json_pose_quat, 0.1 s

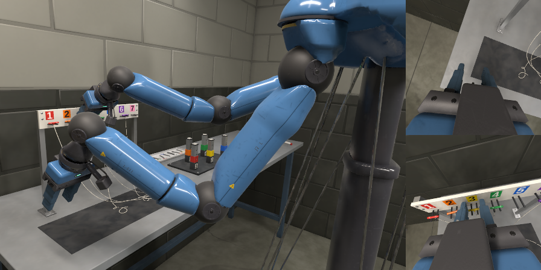R 745 165 317, 80 -21 -56, -26 -97 0, 29. L 612 404 147, 50 -4 -87, -9 -100 0, 43. Base. Camera 71 854 469, 34 -91 -22, -93 -36 5
{"right": {"position": [0.745, 0.165, 0.317], "rotation": [0.061, 0.876, -0.115, 0.464], "gripper": 0.029}, "left": {"position": [0.612, 0.404, 0.147], "rotation": [0.011, 0.965, -0.044, 0.259], "gripper": 0.043}, "base": [0.000, 0.000, 0.000]}

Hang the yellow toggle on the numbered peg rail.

{"right": {"position": [0.745, 0.165, 0.316], "rotation": [0.060, 0.876, -0.115, 0.465], "gripper": 0.043}, "left": {"position": [0.611, 0.403, 0.147], "rotation": [0.012, 0.964, -0.044, 0.260]}}
